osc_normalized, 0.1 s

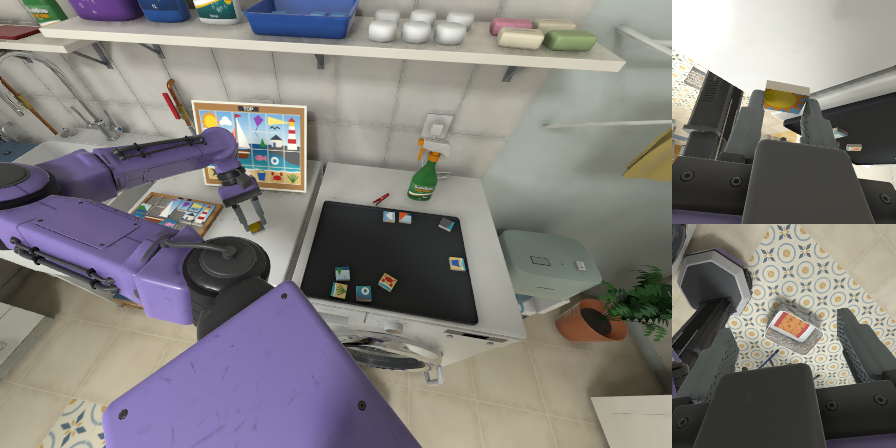R 258 -561 464, 0 0 -100, 0 -100 0, 94. L 181 512 90, -7 -48 -87, 99 -15 0, 36. Base. Head 50 52. Camera 98 58 609, 39 47 -79, 77 -64 0

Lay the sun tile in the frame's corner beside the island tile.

[0.000, 0.000, 0.000, 0.000, 0.000, 0.000, -1.00, -0.081, 0.152, 0.000, -0.003, -0.013, 0.249, 0.44, 0.000, 0.000, 0.000, 0.000, 0.000]
